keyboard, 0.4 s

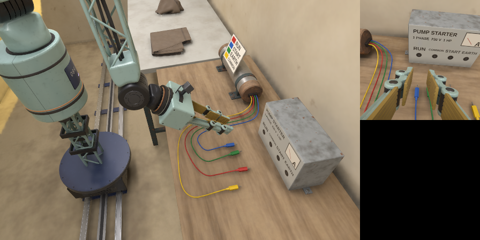R 107 598 530, 79 61 12, 12 4 -99, 32. Camera 740, -6 73 68, 100 8 0

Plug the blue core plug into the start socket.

> d9 f15 w8 k2 q1 l2
